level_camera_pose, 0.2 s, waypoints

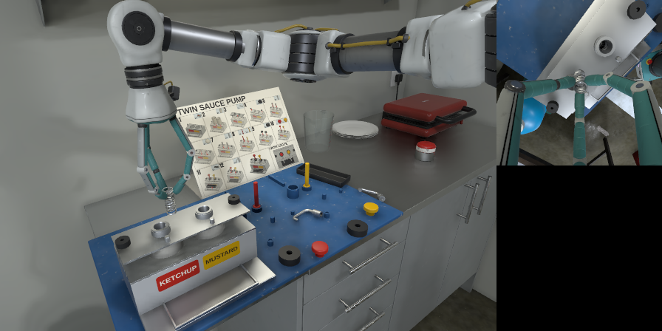R -176 304 542, 0 100 0, 68 0 -74, 15, tips 0 -12 199, 13 8 199, -12 8 199. Base. Camera 525, -2 43 90, 100 6 0
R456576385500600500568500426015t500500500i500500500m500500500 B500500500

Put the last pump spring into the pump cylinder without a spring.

R451577380500600500568500426001t500510497i485491494m515493495 B500500501
